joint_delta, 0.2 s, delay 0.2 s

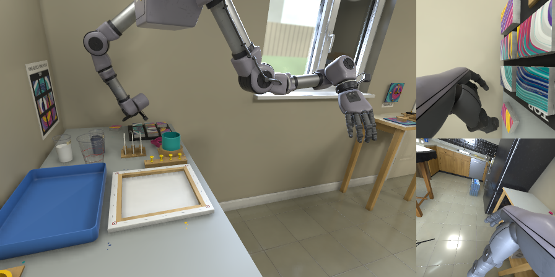R joints 29 3 67 -36 -97 119, 557 -412 251, 28 -10 -95, -47 -88 -5, 96, tips 15 -12 123, 26 105 124, 5 106 125, -16 106 122, -40 102 103. L joints -57 7 84 -61 -70 94, -119 472 83, -61 47 -65, -53 -84 -10, 41, tips 15 -8 124, 24 -84 126, 5 -43 74, -11 -40 66, -27 -37 60. Torso joints 782. Base. Camera -204 -852 474, 39 84 -37, 92 -39 6

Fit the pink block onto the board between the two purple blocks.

L518548482695438531500t500500500i500500500m500500499r500500500l500499499 B500500500
